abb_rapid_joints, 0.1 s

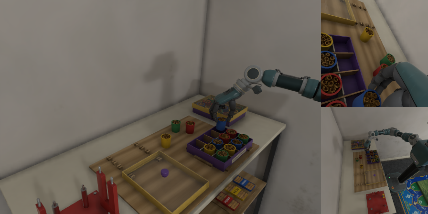R joints 47 68 -43 89 94 -63 -35, 562 -346 948, 1 0 -100, 71 70 0, 36, tips 15 20 125, 24 71 125, 6 71 125, -10 42 58, -22 41 53. Torso joints 707. Base. Camera 138 457 1412, 64 -64 -43, -70 -71 2
MoveAbsJ [46.9,68.0,-43.2,88.8,94.4,-63.2,-35.2], vmax, fine, tool0;
g_MoveTo 35.8;
Set_thumb [15.2,20.2,124.6];
Set_index [24.0,70.7,125.5];
Set_middle [6.4,71.3,125.3];
Set_ring [-10.3,41.7,58.0];
Set_little [-21.7,41.2,52.8];
Set_torso [707.0];
Set_base [0.0,0.0,0.0];

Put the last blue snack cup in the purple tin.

MoveAbsJ [46.7,67.7,-43.4,88.4,94.2,-63.1,-35.4], vmax, fine, tool0;
g_MoveTo 21.0;
Set_thumb [15.9,28.1,123.5];
Set_index [23.4,67.7,124.9];
Set_middle [6.1,67.7,124.4];
Set_ring [-10.5,41.8,58.1];
Set_little [-21.0,40.6,53.2];
Set_base [0.0,0.2,0.0];
